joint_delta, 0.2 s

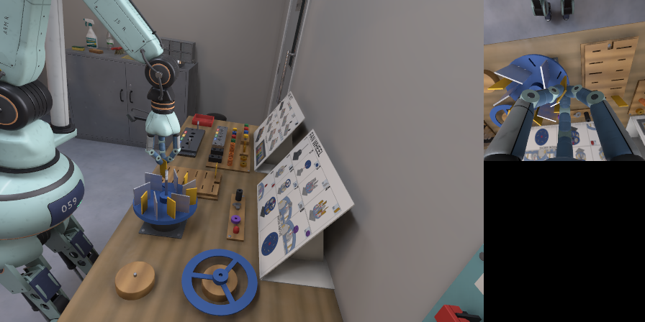R joints -9 5 127 -1 42 -48, 346 60 169, 0 1 -100, 53 85 1, 0, tips 0 -9 146, 5 4 146, -6 5 145. Torso joints 295. Base. Camera 607 -606 569, -4 88 -47, 98 12 14

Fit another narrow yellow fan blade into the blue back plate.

R510515509491476473519t500521487i478485480m523486482
